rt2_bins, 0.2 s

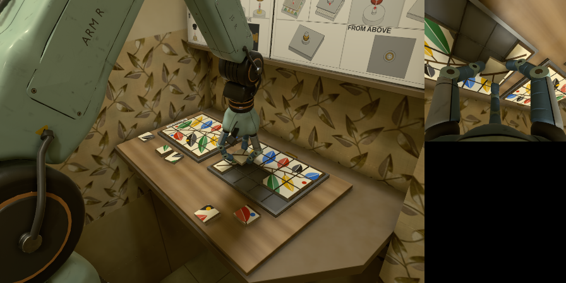R 494 27 864, 10 9 -99, 28 95 12, 45, tips 0 -29 146, 27 14 146, -28 16 146. Base. Camera -68 -288 1294, 70 50 -51, 54 -84 -9

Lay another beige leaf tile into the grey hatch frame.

0 128 121 122 129 128 120 201 128 128 128 128 128 128 128 128 128 128 128 128
